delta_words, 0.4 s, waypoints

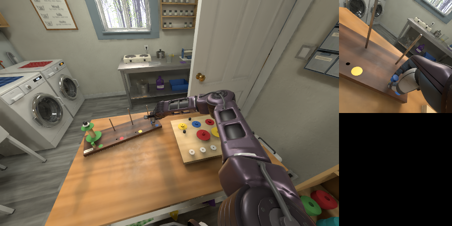R -109 504 508, -17 98 -7, -35 1 94, 3, tips 13 29 105, 13 51 105, 6 38 53, -9 36 47, -18 35 43. Base. Head -32 39. Camera 551, 0 64 77, 100 0 0

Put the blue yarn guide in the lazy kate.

R down 1 near 1 tipaway 0 open 6t500496500i500503500m500499502r501499500l500500500 B500500500 E500500
